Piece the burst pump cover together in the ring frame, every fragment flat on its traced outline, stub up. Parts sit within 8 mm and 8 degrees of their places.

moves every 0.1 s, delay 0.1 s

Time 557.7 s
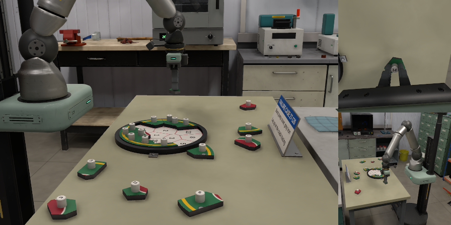C516 R503573564500600500514500599016e445448544

R496499460499519500500
R496500459499519500500
R496500459500518500500
R497499459500519500500
R497500460500519500500
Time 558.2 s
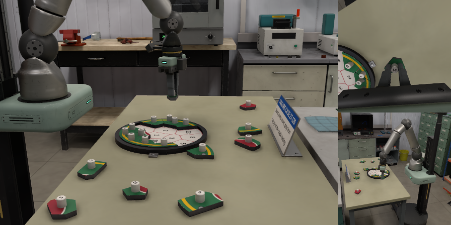C516 R500573541500600500549500587016e442445537

R496500460500519500500
R496500459500518500500
R496500459500518500500
R496500460500519500500
R496499460499519500500
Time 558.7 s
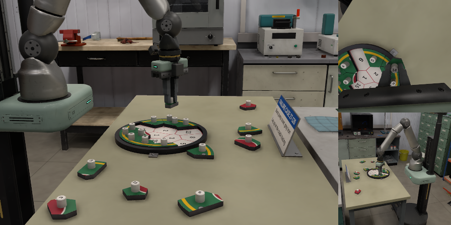C516 R498573518500600500577499564016e441445530

R496500459499519501500
R496500459500519500500
R497500459500519500500
R497499460500518500500
R497500460500518500500
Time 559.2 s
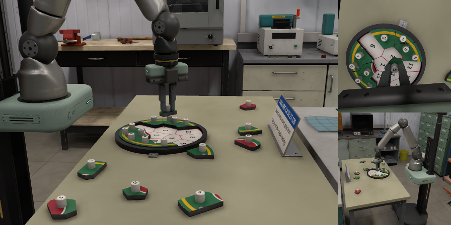C516 R496573495500600500595500532016e443446523

R496500460500519500500
R496502461499519500500
R496505464499518500500
R498509472500518500500
R498512481500516500500
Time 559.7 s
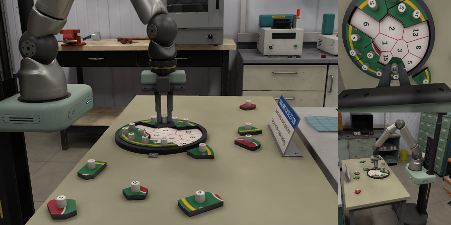C516 R494575474500600500600500496016e447450516

R499513491500510500500
R500512497500504499500
R500509499
R499506500500500500500
R500503501
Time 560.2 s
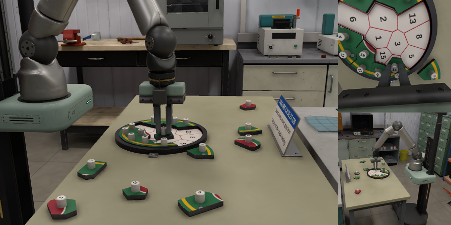C516 R494581471500600500599500483016e452454512

hold
hold
hold
R500500500500505500500
R500502500500508500500
R500504500500505500500
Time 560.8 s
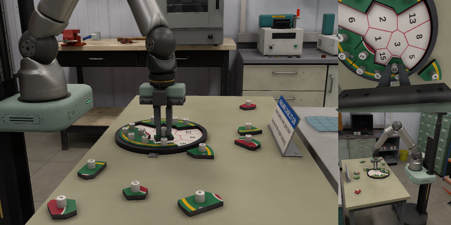C516 R494582471500600500598500480016e452454512

R499506499500502500500
R499507499
R499506498
hold
R500501500
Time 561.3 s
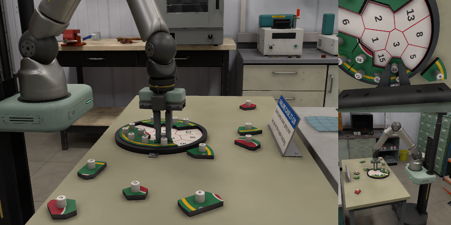C516 R494585470500600500597500475016e454456511

hold
R500501500500500500510
R500500500500500500508
R500500500
R500500500
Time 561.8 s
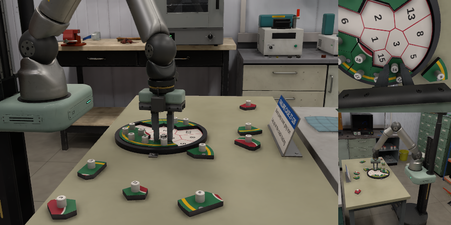C516 R494585470500600500597500475024e455456511

hold
hold
R500493500
R500485499500499500508
R499478497500497500500
R498475492500495500500
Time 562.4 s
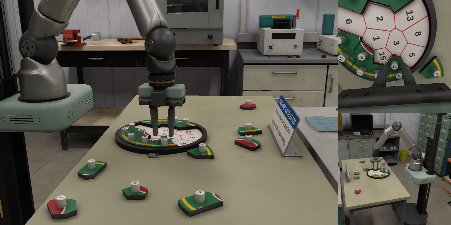C516 R494581470500600500597500477032e453454512

R496479481500491500500
R495487470500488500500
R493495461500488500500
R492499457500488500500
R491500454500487500500
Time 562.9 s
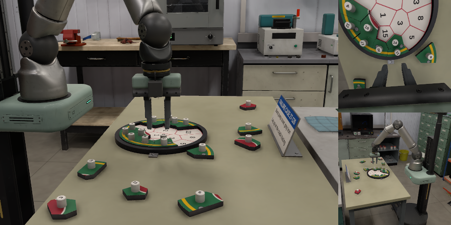C516 R491573455500600500600500495032e448452507

R491500454500487500500
R491500454500488500500
R492501455499488500500
R492503455499487500500
R491505455500487500500
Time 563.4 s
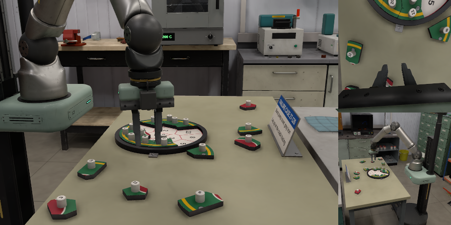C516 R486573429500600500598500520032e447459492

R491508455500488500500
R493510459500488500500
R495512468499488500500
R496512479499490500500
R497509489500494500500
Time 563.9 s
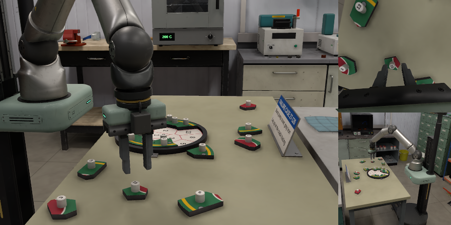C516 R482579408500600500590500543032e447470476

R499506496500497500500
hold
hold
hold
R500504500
R500509500
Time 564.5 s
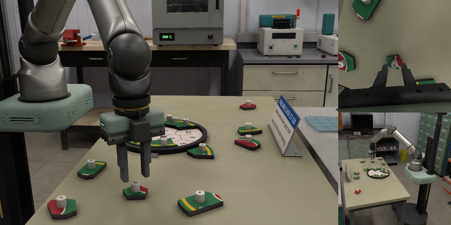C516 R482581406500600500588500547032e446472473

R500512500
R500511501500500500493
R500509501
R500506500
R500503499
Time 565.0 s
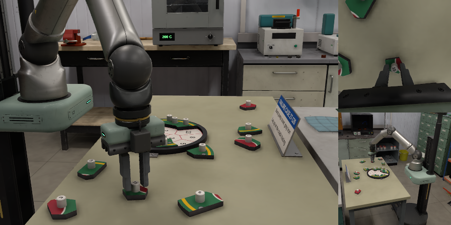C516 R482586406500600500588500547025e447475472

hold
R500500500
R500500500500500500475
hold
hold
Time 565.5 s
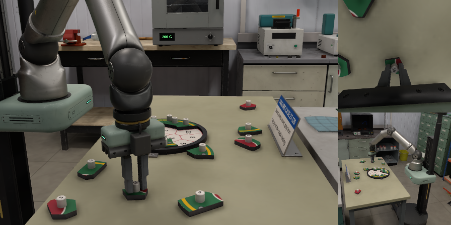C516 R482587406500600500589500547016e448475471

hold
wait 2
R500492501
R500483502500499500500
R501474508500496500500
R502471517500493500500
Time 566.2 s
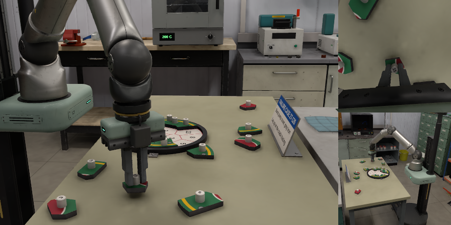C516 R482582407500600500588500548016e447473472

R503476530500492500500
R504485539500492500500
R504493545500491500500
R504498547500491500500
R505500548500491500500
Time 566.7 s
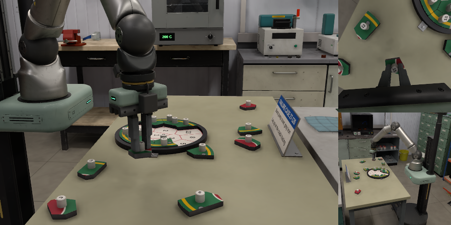C516 R483573427500600499579500561016e443460485

R505500548501491500500
R504499548501491500500
R504499548500491500500
R505500548500491500500
R505500547500491501500
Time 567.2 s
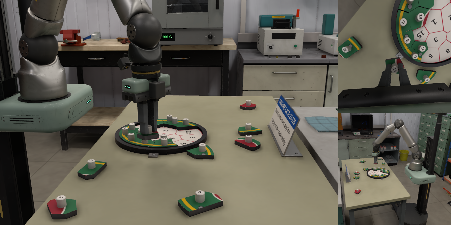C516 R486573454501600499567500574016e441451498

R504502546501491501500
R504505544501491500500
R503509533500491500500
R502512522500492500500
R501513512
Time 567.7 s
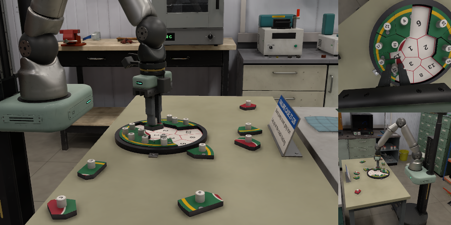C516 R488576476500600500553500585016e440448508

R500512504500498500500
R500509500
R501506499
R500503500
hold
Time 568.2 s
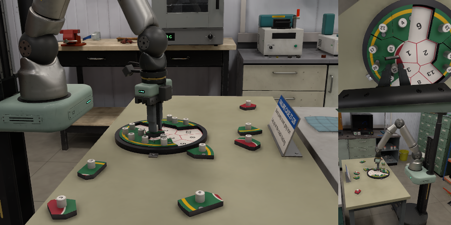C516 R488581478500600500550500586016e443450507

hold
hold
R500503499
R500507499
R499508499
R498507499
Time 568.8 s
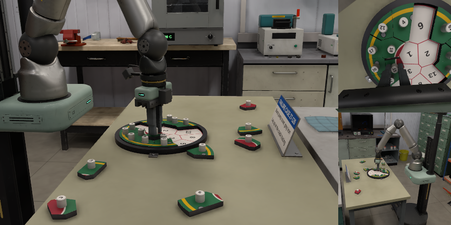C516 R488584477500600500550500586016e445451506

R498505500
hold
R500501500
R500501500500501500510
R500501500500501500508
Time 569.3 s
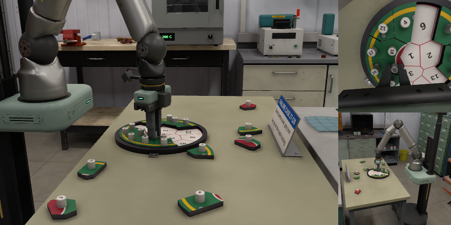C516 R488585477500600500550500586016e446452505

hold
hold
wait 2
R500492500
R501484500500500500508
R503477501
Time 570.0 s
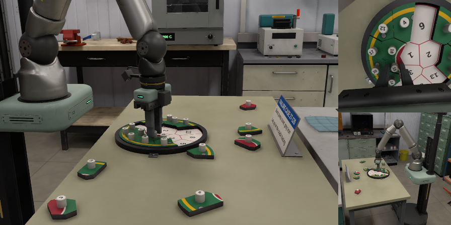C516 R488583477500600500551500586025e445451506

R508474502500499500500
R520479505
R532488508500499500500
R541495511
R545498512500499500500
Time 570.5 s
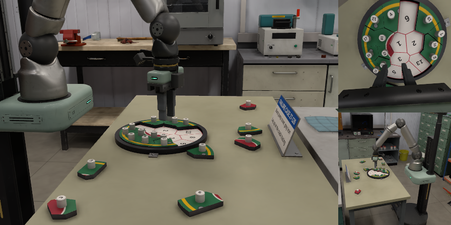C516 R499573480500600500550500587032e443448510

R548500512
R548501513500499500500
R547500513
R547500513500499499500
R548502512
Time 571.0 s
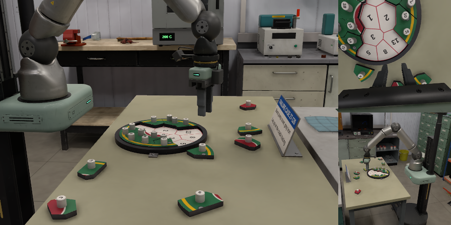C516 R525573487499600500548501588032e457458512

R548505513500499500500
R546509513
R543511512500499499500
R533512509
R522511505500499499500
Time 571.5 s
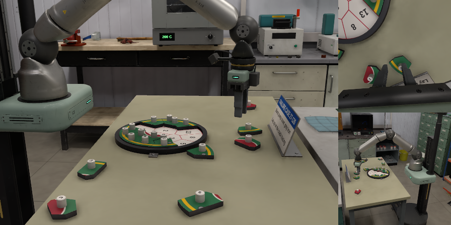C516 R550577494500600500547500588032e472473514

R511509502
R504506501
hold
R500501500
hold
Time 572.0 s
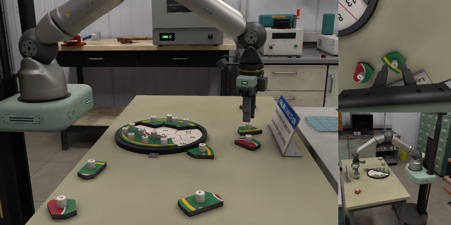C516 R554580495500600500546500589032e477479515

hold
R500504500
R501508499
R501512499
R500512500500500500493
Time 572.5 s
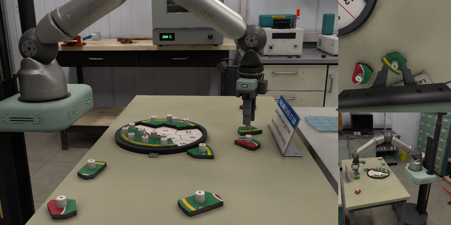C516 R555583495500600500546500589032e477481515

R500509500
R500506500
hold
R500501500
R500500500500500500475
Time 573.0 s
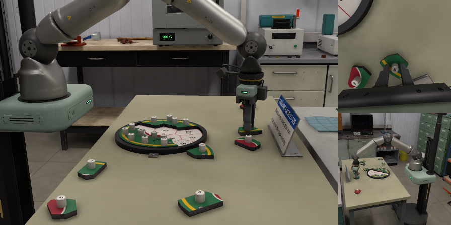C516 R555587495500600500546500589025e479483514

hold
R500500500
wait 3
R500492500
R498483499500499500500
R492474496500495500500
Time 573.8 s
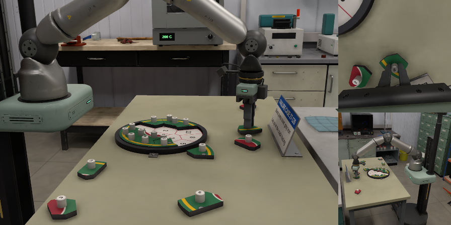C516 R555585495500600500546500589016e478482514

R485470492500492500500
R473475487500491500500
R462484483500491500500
R457492480500490500500
R455497479500490501500
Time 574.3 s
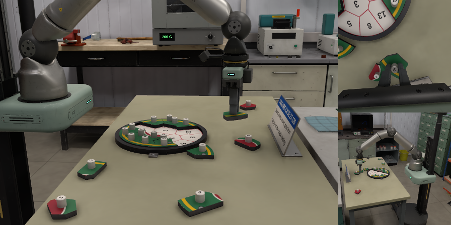C516 R540573488501600500531500595016e468468512

R455500479500490501500
R455500479500490500500
R456502479500490500500
R459505481500490501500
R468508485500491501500
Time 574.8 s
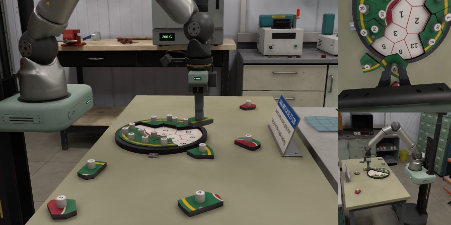C516 R515574476501600500512500599016e453457505

R478510490500492500500
R489513495500494500500
R497513499
R499509500
R500505499
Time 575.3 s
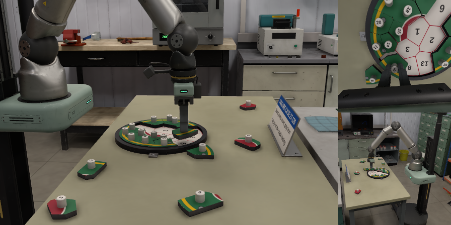C516 R507580473500600500501500600016e450456501

R500503500
R500501500
hold
hold
R500502500
R500506499
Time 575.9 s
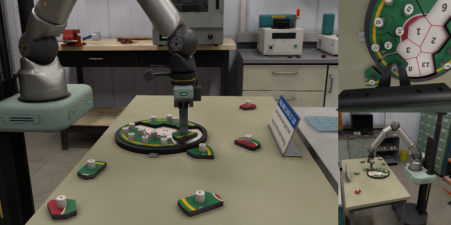C516 R507582473500600500501500600016e451457500

R500508497
R500507496
R500504497
hold
R500500500
